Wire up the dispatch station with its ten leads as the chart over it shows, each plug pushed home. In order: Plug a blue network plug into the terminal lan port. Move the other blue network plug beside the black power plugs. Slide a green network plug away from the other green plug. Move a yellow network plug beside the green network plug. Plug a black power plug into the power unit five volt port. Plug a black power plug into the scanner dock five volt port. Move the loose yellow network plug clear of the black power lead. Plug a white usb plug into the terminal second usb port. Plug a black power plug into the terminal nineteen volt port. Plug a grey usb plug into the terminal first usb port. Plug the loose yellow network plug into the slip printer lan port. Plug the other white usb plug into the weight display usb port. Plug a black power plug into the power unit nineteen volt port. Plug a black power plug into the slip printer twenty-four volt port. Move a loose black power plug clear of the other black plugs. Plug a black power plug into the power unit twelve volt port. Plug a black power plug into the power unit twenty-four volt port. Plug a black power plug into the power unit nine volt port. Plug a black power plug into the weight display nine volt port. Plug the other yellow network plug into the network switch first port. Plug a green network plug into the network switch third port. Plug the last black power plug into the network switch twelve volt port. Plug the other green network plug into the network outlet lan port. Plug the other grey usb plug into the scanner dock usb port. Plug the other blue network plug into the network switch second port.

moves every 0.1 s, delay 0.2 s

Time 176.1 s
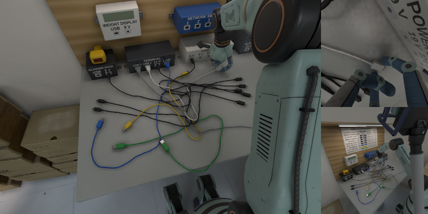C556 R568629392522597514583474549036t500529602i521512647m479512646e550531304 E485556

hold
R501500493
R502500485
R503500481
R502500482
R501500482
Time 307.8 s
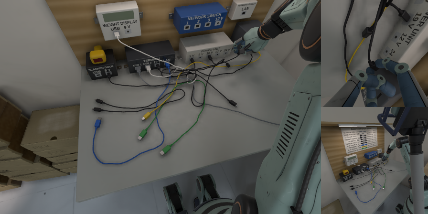C556 R592616405489587548481451585019t500529602i511503645m489496643e566529300 E485556

hold
hold
R500500496499505500500
R499500491498511500500
R498500487497517500500
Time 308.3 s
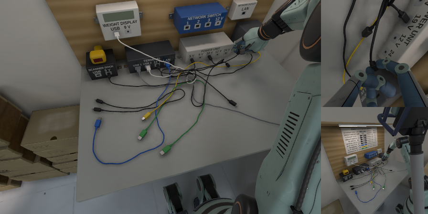C556 R592616405488587548479450584019t500529602i511505645m489495642e566529301 E485556

R498500486497520500500
R499500485498521499500
R499500484498521499500
R498500484499521499500
R498500485500521499500
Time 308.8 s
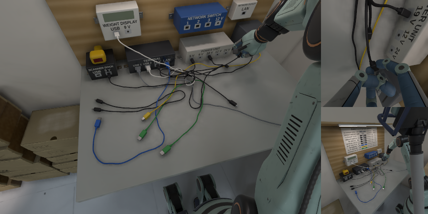C556 R591616398503588547506453588019t500529602i511505645m489495642e561524295 E485556

R498500485501521499500
R499500485501522499500
R500500486501522499500
R501500488501522500500
R503500490499522501500
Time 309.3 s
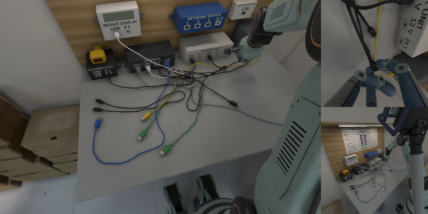C556 R591615391519588544535452581019t500529602i511505645m489495642e556520289 E485556

R504500492498522502500
R504501493498521502500
R504501493498521501500
R504501494499522500500
R504501494499521499500
